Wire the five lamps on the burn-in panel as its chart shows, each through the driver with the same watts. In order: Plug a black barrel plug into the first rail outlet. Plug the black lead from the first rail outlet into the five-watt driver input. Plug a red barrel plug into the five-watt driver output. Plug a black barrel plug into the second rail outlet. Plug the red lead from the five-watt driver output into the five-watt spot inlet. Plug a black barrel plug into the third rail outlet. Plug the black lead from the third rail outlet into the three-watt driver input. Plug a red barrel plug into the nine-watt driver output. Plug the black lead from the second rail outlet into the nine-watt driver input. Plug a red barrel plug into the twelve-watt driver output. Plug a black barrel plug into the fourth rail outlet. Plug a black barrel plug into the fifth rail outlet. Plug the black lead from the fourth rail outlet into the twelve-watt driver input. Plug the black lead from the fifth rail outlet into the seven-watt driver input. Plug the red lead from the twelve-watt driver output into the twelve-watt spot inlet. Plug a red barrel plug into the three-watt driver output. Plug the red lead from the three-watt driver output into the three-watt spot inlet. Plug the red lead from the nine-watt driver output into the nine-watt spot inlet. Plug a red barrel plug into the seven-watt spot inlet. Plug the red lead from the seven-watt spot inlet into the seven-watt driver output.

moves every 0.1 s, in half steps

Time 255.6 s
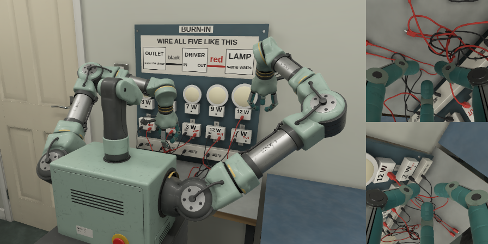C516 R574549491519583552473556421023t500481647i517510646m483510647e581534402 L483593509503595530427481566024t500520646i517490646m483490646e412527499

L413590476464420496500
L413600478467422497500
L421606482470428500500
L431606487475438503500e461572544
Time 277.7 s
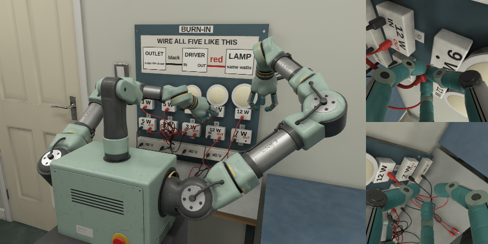C516 R574549491519583553473556421023t500481647i517510646m483510647e582533402 L533571537565547560473440575005t500506643i513498645m490494645e425541507

hold
hold
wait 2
L498496501498496501500
L504496505496480501500
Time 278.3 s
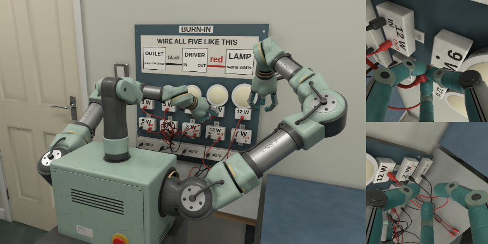C516 R574549491519583552473556421023t500481647i517510646m483510647e582533402 L533571537564547560473440575005t500506643i513498645m490494645e425541507

L510494511494464502500
L514496514496466501500
L512496515
L506496517
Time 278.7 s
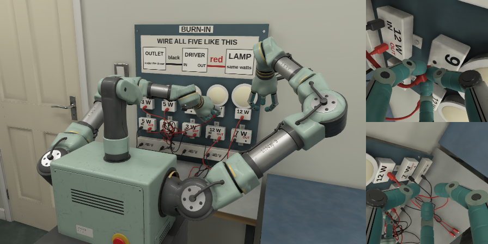C516 R574549491519583553473556421023t500481647i517510646m483510647e582533402 L535571539554549569462441572005t500506643i513498645m490493645e433538503

L502496516499496498500
L498498513
hold
hold
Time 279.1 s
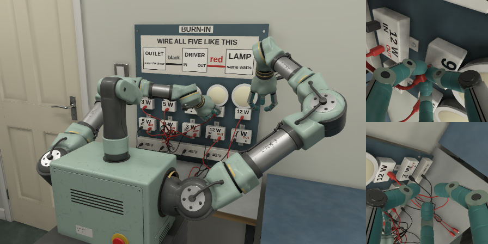C516 R573549491519583553473556421023t500481647i517510646m483510647e581533402 L535570541553549569461442571004t500506643i513499645m491493645e434539503

hold
hold
hold
L501498502
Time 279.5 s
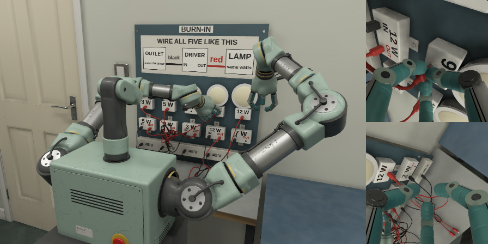C516 R573549491519583553473556421023t500481647i517510646m483510647e582533402 L535570541553549569461442571004t500506643i513499645m491493645e434539503

L501498504t500486491i472510481m523515482
L503498508m524516482
L504498511
L505500515t500486491m524516481
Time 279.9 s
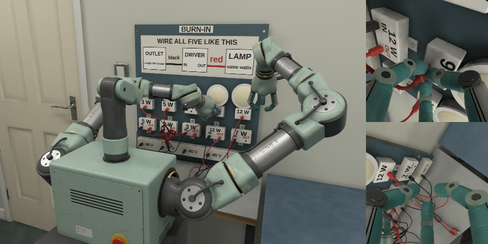C516 R573549491519583553473556421023t500481647i517510646m483510647e582533402 L535570541553549569461442571004t500505642i513500645m491492645e434539503

L506500517
L506502517
L506504517
hold
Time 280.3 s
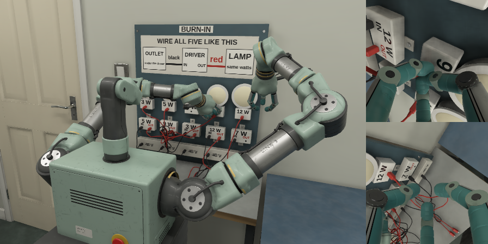C516 R574549491519583553473556421023t500481647i517510646m483510647e582534402 L537570543553549569461442571000t500500639i509507641m499492641e435540503

Lt500492495i476502486m515516486
Lt500495498i480499490m510514491
Lt500498500i484497494m505512495
hold
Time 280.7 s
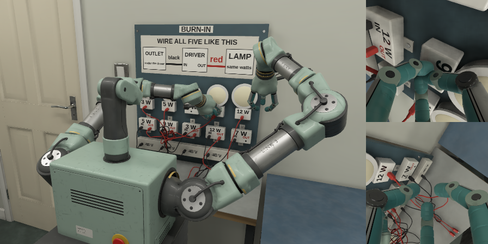C516 R574549491519583553473556421023t500481647i517510646m483510647e581533402 L537570544553549569461442571000t500501641i509506642m500490642e435540503

Lt500496498i482498492m507514493
Lt500495497i481499491m509515491
L498500505t500510506i500489505m491504505
L498500507t500505504i494492501m496508501
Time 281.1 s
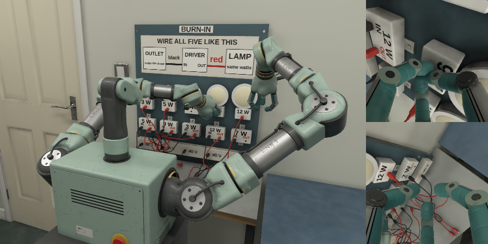C516 R574549491519583553473556421023t500481647i517510646m483510647e581533402 L537570544553549569461442571000t500501641i510506642m499490643e435540504

L499500509t500509505i502490504m492502503
Li500490504m494503502
Li500488504
Lt500508504i500487505m498503501
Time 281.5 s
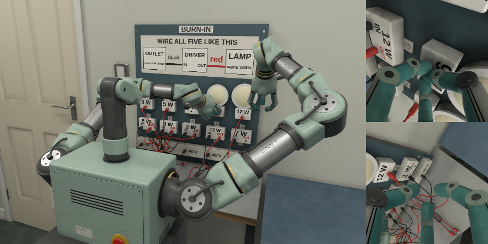C516 R573549491519583553473556421023t500481647i517510646m483510647e581533402 L537570544553549570460442571002t500503643i511504644m492492647e435540503

L498500501i500486505m499503500
Li499487504
Lt500508504i498498500
Lt500509504i499502498
Lt500510504i499504498m499502499
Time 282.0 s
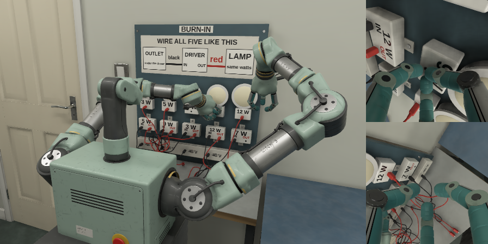C516 R574549491519583552473556421023t500481647i517510646m483510647e581533402 L537570544553549569461442571004t500506644i510492648m491494647e435540503

L494494496t500517505i504500499m495498500
L480482480t500522505i508497500m492496500
L463468456498496501500t500523505
L443452431490490502500t500520504i504498500m496497500
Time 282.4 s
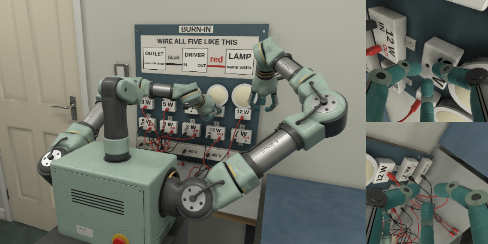C516 R574549491519583552473556421023t500481647i517510646m483510647e581533402 L536569542553549569461442571017t500516646i515492647m486492647e433538503

L428452407480482503500t500512502
L414466393472472506500t500495499
L408496393467464510500t500489498
L410540409464458511500
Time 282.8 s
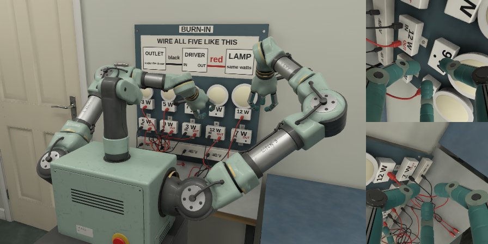C516 R573549491519583552473556421023t500481647i517510646m483510647e582533402 L525563529545557569454448572028t500528648i517491647m483490647e428528497

L417582436460452512500t500495499
L431616463458448513500
L444634486461444514500e543534514
L453642500463444516500
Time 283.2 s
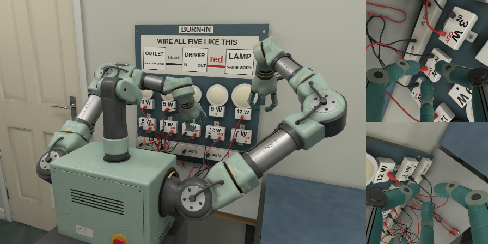C516 R574549491519583553473556421023t500481647i517510646m483510647e581533402 L512576519524573564439460568024t500520647i517490647m483490647e430528496

L461642510468444516500
L464644519472448517500
L468642529476452515500
L472632540481458513500
